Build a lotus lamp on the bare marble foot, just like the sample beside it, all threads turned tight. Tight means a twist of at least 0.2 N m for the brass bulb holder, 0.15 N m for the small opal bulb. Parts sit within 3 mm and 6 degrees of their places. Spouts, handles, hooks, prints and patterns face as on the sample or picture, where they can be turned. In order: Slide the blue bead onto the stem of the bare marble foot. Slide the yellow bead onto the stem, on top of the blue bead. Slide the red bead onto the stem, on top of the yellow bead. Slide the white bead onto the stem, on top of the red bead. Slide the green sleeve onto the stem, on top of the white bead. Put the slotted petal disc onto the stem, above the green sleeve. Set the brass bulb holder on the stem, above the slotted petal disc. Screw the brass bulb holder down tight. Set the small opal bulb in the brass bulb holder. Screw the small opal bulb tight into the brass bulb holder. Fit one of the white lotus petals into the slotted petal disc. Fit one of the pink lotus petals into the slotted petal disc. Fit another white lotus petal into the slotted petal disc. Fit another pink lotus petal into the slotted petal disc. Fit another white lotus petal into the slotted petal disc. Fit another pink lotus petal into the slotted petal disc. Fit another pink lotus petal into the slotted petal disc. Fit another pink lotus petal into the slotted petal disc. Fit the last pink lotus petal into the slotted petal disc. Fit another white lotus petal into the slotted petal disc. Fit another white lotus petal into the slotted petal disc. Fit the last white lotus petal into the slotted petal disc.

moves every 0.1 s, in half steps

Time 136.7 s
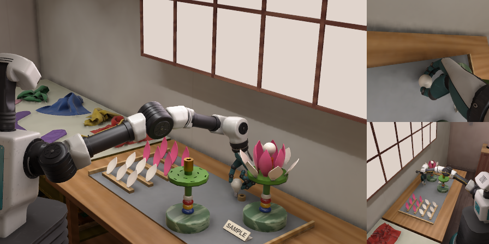C519 R551707689459591503591541493033t515522624i524570626m506569625r491540562l479539555e476635652

R490446496498468498500r499500497l500500498
R487448494496446499500r499500497l500500498
R483450491496432499500
R482454487496426501500
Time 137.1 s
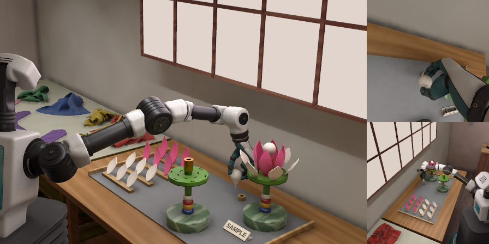C519 R550698688461591489589541520033t515521624i523569625m506569625r490540558l479540553e475630650

R478454484496424501500t500513498i500494499m500494498r500501498l500501499
R475456482496424501500
R473456481496424501500
R473454479495424503500r500502499l500501499
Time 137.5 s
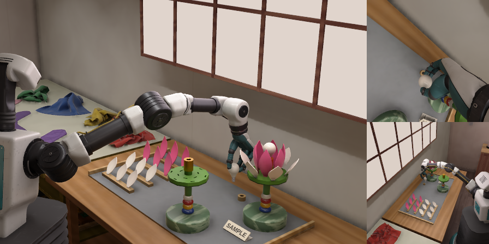C519 R547690685471590468567543560033t515521624i524569625m506569625r490541557l478541552e475624646

R473456479495424503500
R471456479498424502500
R471456479498424502500
R470454475497424504500
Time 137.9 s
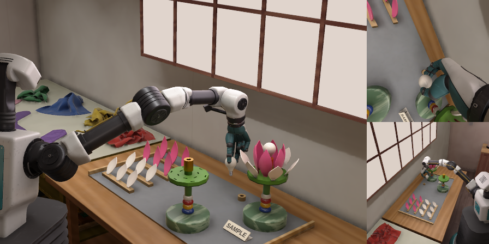C519 R543682681490589456529545585033t515521624i524569625m506569625r490542556l478542551e474619642

R471456477497424504500
R471456477497424504500
R472456475498422502500
R472456475498424502500
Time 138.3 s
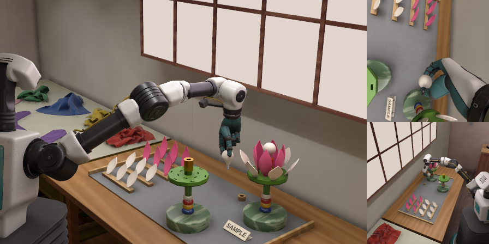C519 R539674677512588455482547587033t515521624i524569625m506569625r490542556l478542551e472615638

R472456473499424504500
R472456473499424504500
R472456473499424504500
R474456474497424504500
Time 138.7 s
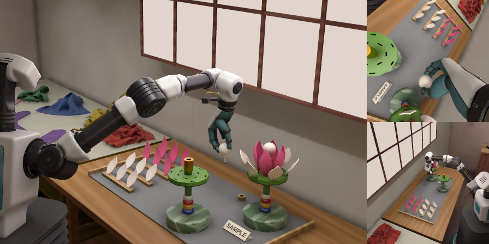C519 R535666672531589466441546566033t515521624i524569625m506569625r490542556l478542551e470610632

R474456472497424504500
R476456472499424504500
R476456472499424504500
R478456472499424504500
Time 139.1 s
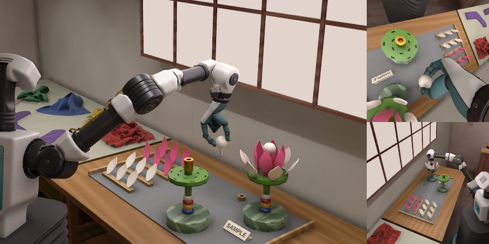C519 R532658668542589485415545528033t515521624i524569625m506569625r490542556l478542551e468606627

R478456472499424504500
R478456472501424504500
R480456473499424504500
R480456473499426504500
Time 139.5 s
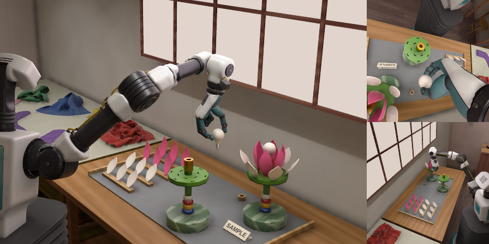C519 R528650664542590507412543482033t515521624i524569625m506569625r490542556l478542551e466602622

R482458475499428504500
R483462477501436504500
R486470484499452504500
R490480488500470502500
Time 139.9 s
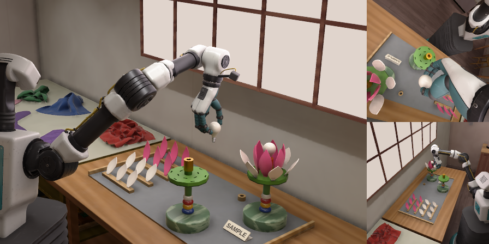C519 R525643660533591524426541446033t515521624i524569625m506569625r490542556l478542551e464600618

hold
R496496497500496500500
hold
hold
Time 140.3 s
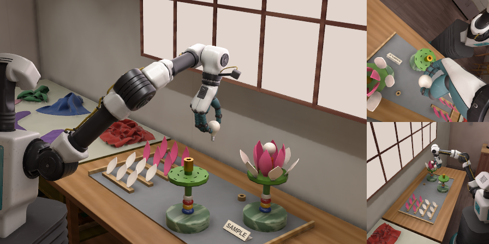C519 R525642660531592526429540442033t515521624i524569625m506569625r490542556l478542551e464600617

hold
hold
R496496499t502513497i498493498r500501500
R498496500
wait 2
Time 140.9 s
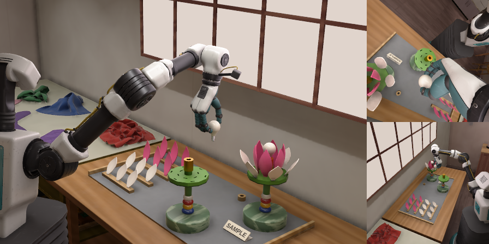C519 R525642660531592526429540442033t515521624i523569625m506569625r490543556l478542551e464600618

hold
B500501499
B503508492
B509520478
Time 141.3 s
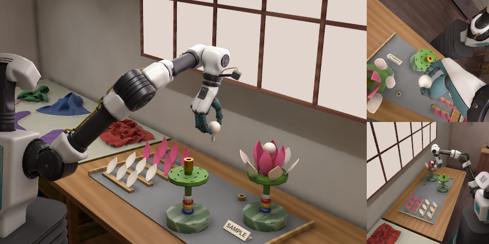C519 R525643658531592525428540443033t515521624i523569625m506569625r490543556l478542551e463600617

B516534463
B522545451
Rt500513498 B525551445
B525552444
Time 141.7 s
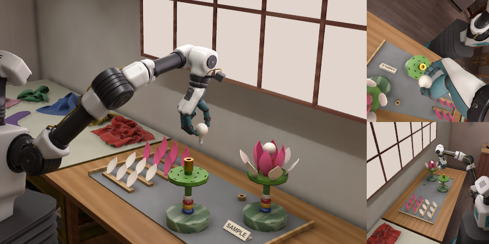C519 R512641650535591520421541454033t515521624i523569625m506569625r490543556l478542551e448599617

B523547448
B519539457
B513527470
B506512486
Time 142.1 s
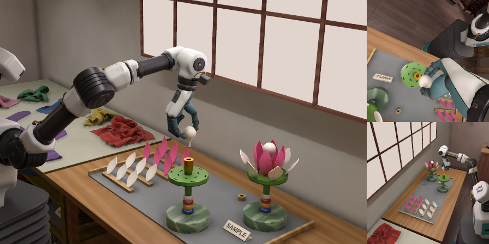C519 R504642644537592516416540463033t515521624i523569625m506569625r490543556l478542551e435600619

hold
hold
hold
hold
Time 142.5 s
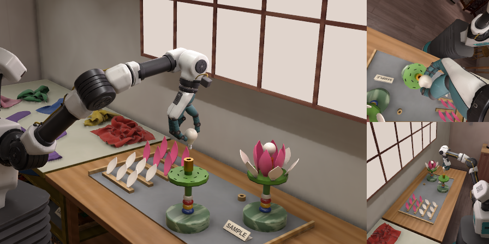C519 R505643642537592517416540464033t515521624i523569625m506569625r490543556l478542551e435600619

hold
hold
hold
hold
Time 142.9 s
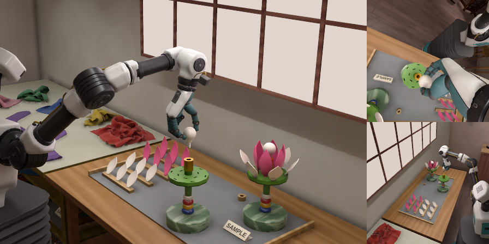C519 R505642644537591516416540463033t515521624i523569625m506569625r490543556l478542551e434600619

R496512497
R496526497
R497534495
R499532496
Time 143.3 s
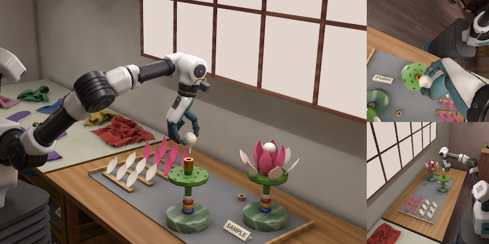C519 R505647643537591516416540463033t515521624i523569625m506569625r490543556l478542551e435602616

R496520497t500514497i500494499m500495499
R496508499
hold
hold
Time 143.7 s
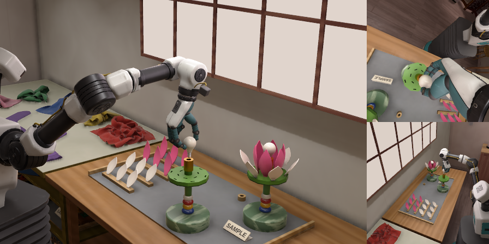C519 R505650643537591516416540463033t514522624i524569625m506570626r490543556l478542551e436603614

hold
R494502497
R492506499
R492510499
R494510499
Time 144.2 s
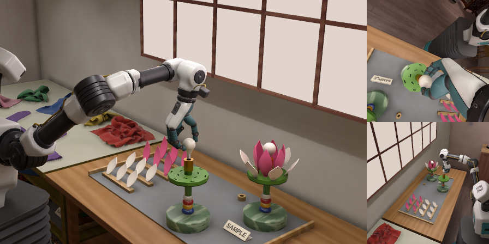C519 R504651643537591516416540463033t514522624i524569625m506570626r490543556l478542551e436604613

R496510499
R496510499500504500500
R496506501500522500500
R495502503500546498500
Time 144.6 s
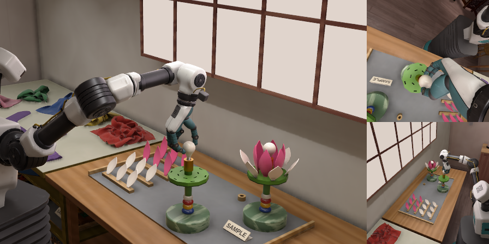C519 R504654643538592514414540468033t513522624i524569625m506570626r490543556l478542551e436605612

R495498505500578498500t503512498m500493498
R497498508500604500500
R498498510500616500500
R501498508500620500500
